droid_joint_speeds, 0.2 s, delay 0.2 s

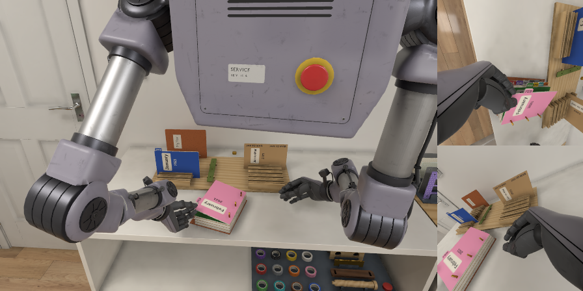R joints -12 -5 92 59 -59 -6, 352 -32 82, -19 86 -47, 98 13 -15, 4, tips 15 37 125, 21 57 125, 5 57 125, -12 57 122, -30 58 110. L joints -49 10 112 42 -24 106, 216 249 79, 75 -63 -21, -7 -38 92, 6, tips 15 -37 124, 21 -58 125, 5 -58 125, -12 -43 55, -28 -40 51. Torso joints 713. Base. Camera -479 -27 690, 86 23 -46, 25 -97 -2

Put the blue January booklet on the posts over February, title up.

[0.00, -0.01, 0.00, 0.00, 0.00, 0.00, 0.95, 0.000, 0.000, 0.000, 0.000, 0.000, 0.000, 0.000, 0.000, 0.000, 0.000, 0.000, 0.000, 0.000, 0.000, 0.000, -0.09, 0.34, 0.18, -0.25, -0.02, 0.03, 0.92, 0.000, 0.000, 0.000, 0.001, -0.005, 0.001, 0.000, -0.007, 0.001, -0.001, 0.002, 0.028, 0.000, 0.005, 0.015, 0.000, 0.000, 0.000, 0.00]
